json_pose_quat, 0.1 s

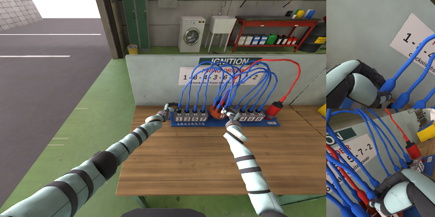R 610 -351 138, 94 30 -17, 30 -95 -3, 7, tips 16 29 104, 19 49 106, 5 49 105. L 654 -94 110, 27 -95 -17, -96 -27 0, 11, tips 13 -28 104, 18 -51 106, 5 -53 105. Base. Head 0 38. Camera 129 0 612, 71 0 -70, 0 -100 0
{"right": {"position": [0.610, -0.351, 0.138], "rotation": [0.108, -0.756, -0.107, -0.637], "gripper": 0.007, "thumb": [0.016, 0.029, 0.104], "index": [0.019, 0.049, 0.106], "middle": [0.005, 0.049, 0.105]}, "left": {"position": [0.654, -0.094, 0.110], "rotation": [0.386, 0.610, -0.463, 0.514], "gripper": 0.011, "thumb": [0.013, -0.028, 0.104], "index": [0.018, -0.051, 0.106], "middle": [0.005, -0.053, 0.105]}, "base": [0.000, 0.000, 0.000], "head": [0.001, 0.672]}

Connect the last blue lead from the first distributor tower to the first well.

{"right": {"position": [0.612, -0.349, 0.127], "rotation": [0.112, -0.760, -0.105, -0.631], "gripper": 0.000, "thumb": [0.020, 0.072, 0.074], "index": [0.015, 0.015, 0.085], "middle": [0.004, 0.033, 0.097]}, "left": {"position": [0.654, -0.095, 0.098], "gripper": 0.000, "thumb": [0.020, -0.070, 0.076], "index": [0.016, -0.019, 0.086], "middle": [0.004, -0.036, 0.096]}}
